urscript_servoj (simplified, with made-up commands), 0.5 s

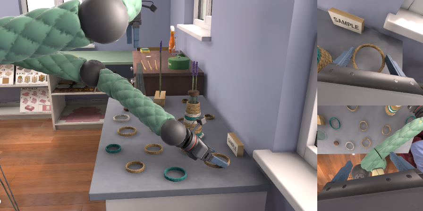R joints 104 28 -85 99 -76 99 -107, 740 -5 413, 0 0 -100, 0 -100 0, 110. L joints 75 -12 -98 56 23 -64 -93, 962 -353 38, 82 -3 -57, -4 -100 -1, 92. Torso joints 628. Base. Camera 462 -1205 574, 29 90 -33, 95 -31 0
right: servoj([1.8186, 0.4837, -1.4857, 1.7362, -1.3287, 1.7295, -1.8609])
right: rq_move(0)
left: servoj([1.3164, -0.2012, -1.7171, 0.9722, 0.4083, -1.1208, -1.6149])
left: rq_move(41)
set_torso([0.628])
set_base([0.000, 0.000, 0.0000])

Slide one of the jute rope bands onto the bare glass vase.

right: servoj([1.8193, 0.4841, -1.4851, 1.7356, -1.3279, 1.7303, -1.8619])
left: servoj([1.3947, -0.0602, -1.6876, 1.3824, 0.4303, -1.3847, -1.5338])
left: rq_move(64)
set_torso([0.627])
set_base([0.000, 0.000, 0.0003])
